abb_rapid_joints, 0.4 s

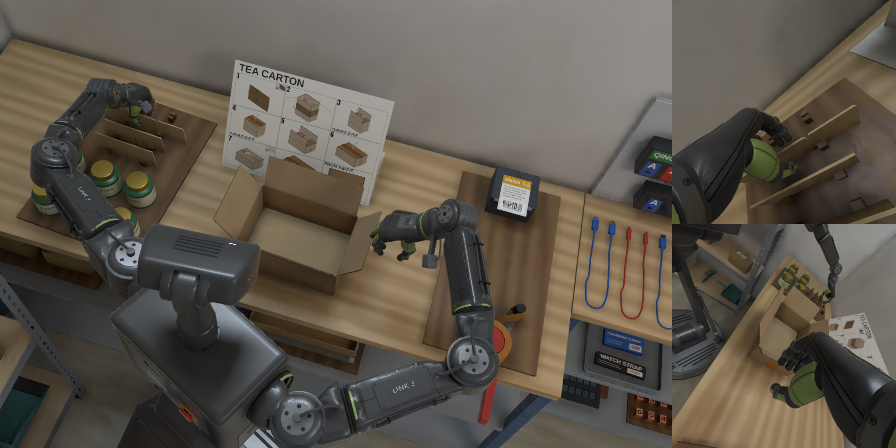R joints 98 34 -90 80 130 -79 -65, 481 -86 242, -1 0 -100, -33 94 0, 30, tips 15 24 124, 21 69 125, 4 69 125, -12 70 121, -28 72 109. L joints 84 85 -105 56 110 -36 -14, 424 719 74, -1 0 -100, -93 -37 1, 27, tips 15 -25 124, 24 -67 125, 6 -67 125, -10 -40 66, -22 -39 60. Torso joints 430. Base. Camera -219 -421 1582, 43 30 -85, 66 -75 7
T_ROB_R: MoveAbsJ [98.3,33.7,-90.4,79.6,129.5,-78.7,-64.8], vmax, fine, tool0;
T_ROB_R: g_MoveTo 29.8;
T_ROB_R: Set_thumb [15.1,24.1,124.4];
T_ROB_R: Set_index [21.2,68.9,125.1];
T_ROB_R: Set_middle [3.8,69.1,125.3];
T_ROB_R: Set_ring [-12.2,69.8,121.4];
T_ROB_R: Set_little [-27.9,72.0,109.4];
T_ROB_L: MoveAbsJ [83.5,84.5,-104.6,55.9,109.8,-36.2,-13.7], vmax, fine, tool0;
T_ROB_L: g_MoveTo 27.1;
T_ROB_L: Set_thumb [15.1,-25.0,124.4];
T_ROB_L: Set_index [23.7,-67.3,125.3];
T_ROB_L: Set_middle [6.2,-67.0,125.4];
T_ROB_L: Set_ring [-10.0,-40.1,66.2];
T_ROB_L: Set_little [-21.7,-39.4,59.9];
Set_torso [429.8];
Set_base [0.0,0.0,0.0];

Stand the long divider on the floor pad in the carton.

T_ROB_R: Set_thumb [15.1,24.0,124.8];
T_ROB_R: Set_index [21.2,68.6,125.7];
T_ROB_R: Set_middle [3.8,68.4,125.3];
T_ROB_L: MoveAbsJ [83.1,84.4,-104.8,56.0,110.2,-35.6,-13.8], vmax, fine, tool0;
T_ROB_L: g_MoveTo 13.8;
T_ROB_L: Set_thumb [15.2,-32.2,124.4];
T_ROB_L: Set_index [23.8,-59.4,125.4];
T_ROB_L: Set_middle [6.2,-59.0,125.4];
T_ROB_L: Set_ring [-10.1,-40.1,66.1];
T_ROB_L: Set_little [-21.3,-39.0,59.2];
Set_base [0.1,-0.1,0.0];
